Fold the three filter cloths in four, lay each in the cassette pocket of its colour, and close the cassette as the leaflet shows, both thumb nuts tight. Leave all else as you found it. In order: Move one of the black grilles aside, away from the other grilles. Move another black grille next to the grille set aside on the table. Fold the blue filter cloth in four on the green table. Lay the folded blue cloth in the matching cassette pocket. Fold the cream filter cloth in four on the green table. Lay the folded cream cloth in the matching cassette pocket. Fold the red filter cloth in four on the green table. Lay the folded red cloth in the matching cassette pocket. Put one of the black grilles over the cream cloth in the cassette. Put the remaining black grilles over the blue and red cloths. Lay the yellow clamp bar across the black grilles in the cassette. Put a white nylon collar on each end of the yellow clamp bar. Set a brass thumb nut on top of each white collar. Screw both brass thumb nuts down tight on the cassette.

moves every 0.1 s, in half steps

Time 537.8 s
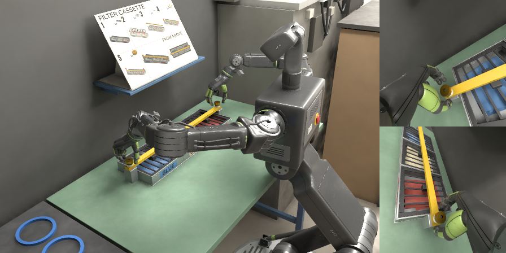C529 R527704686500600499405500468047t515516624i524577625m507578625r490540566l479539559e624657688 L432702563499600500590501456046t515484624i524423625m507422626r490460566l478461560e482636482

R502498498500466500500 L502498500500464500500
R502498498500464500500 L502498500500466500500
R502498498500464500500 L502498500500466500500
R502498498500466500500 L502498500500466500500e492488529
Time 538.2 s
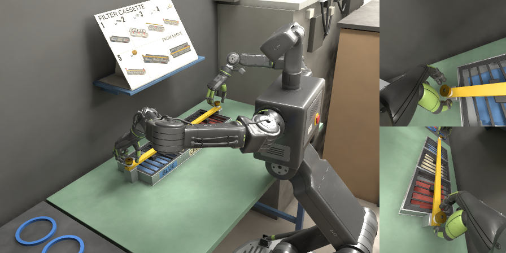C529 R527704686500600499417499444047t515516624i524577625m507578625r490540566l479539559e619659689 L433702563500600500598500480046t515484624i524423625m507422626r490460566l478461560e481635486

R502498500502466500500 L502498498500466500500
R500498500502468500500 L500496498500468500500
R500496498500480500500 L500498498498480500500
hold
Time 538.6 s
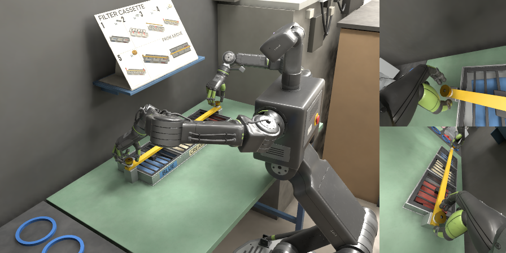C529 R527704686500600499429499430047t515516624i524577625m507578625r490540566l479539559e614660689 L432702563500600499600500499046t515484624i524423625m507422626r490460566l478461560e479633491

hold
hold
Rt500512500i500488500m499489500 Lt500488500i500511501m500512500
hold
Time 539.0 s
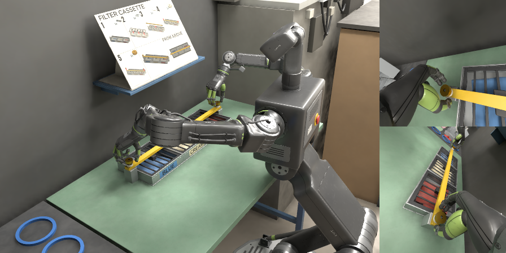C529 R527704686500600499429499430035t515521624i524571626m506572625r490540566l479539559e614660689 L433702563500600499600500499036t515479624i524428626m507428626r490460566l478461560e479633492

Rt500511500i500492500m500489500 Lt500489500i500511500m500508500
Rt500506499i500497499m500498499r500500499 Lt500493499i499504499m500504499l501500499
Rt501515496i499494498m500496498r500500497l500500498 Lt501484496i499506498m499508497r500500497l501500498
Rt502524491i498489496m499491495 Lt503475491i498511496m499512494l501500497
